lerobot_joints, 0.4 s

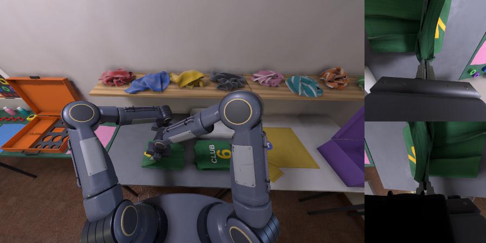R joints -32 50 18 106 -39 30 80, 355 147 143, 8 30 -95, -3 -95 -31, 7. L joints 12 53 43 97 -76 75 -120, 508 145 142, 15 27 -95, 4 96 28, 2. Torso joints 519. Base. Head 0 48. Camera 52 3 771, 67 0 -74, 0 -100 0
{"right_j1.pos": -31.8, "right_j2.pos": 49.5, "right_j3.pos": 17.7, "right_j4.pos": 105.5, "right_j5.pos": -38.9, "right_j6.pos": 30.0, "right_j7.pos": 79.6, "right_grip.pos": 6, "left_j1.pos": 12.4, "left_j2.pos": 52.7, "left_j3.pos": 43.2, "left_j4.pos": 97.0, "left_j5.pos": -75.6, "left_j6.pos": 75.4, "left_j7.pos": -119.9, "left_grip.pos": 2, "t1.pos": 519.3, "forward.pos": 0.0, "left.pos": 0.0, "turn_left.pos": 0.0, "pan.pos": 0.1, "tilt.pos": 47.9}

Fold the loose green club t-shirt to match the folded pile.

{"right_j1.pos": -31.8, "right_j2.pos": 49.5, "right_j3.pos": 17.7, "right_j4.pos": 105.6, "right_j5.pos": -38.9, "right_j6.pos": 30.0, "right_j7.pos": 79.5, "right_grip.pos": 7, "left_j1.pos": 12.3, "left_j2.pos": 52.7, "left_j3.pos": 43.2, "left_j4.pos": 97.0, "left_j5.pos": -75.6, "left_j6.pos": 75.4, "left_j7.pos": -119.9, "left_grip.pos": 5, "t1.pos": 519.3, "forward.pos": 0.0, "left.pos": -0.3, "turn_left.pos": 0.0, "pan.pos": 0.3, "tilt.pos": 47.9}
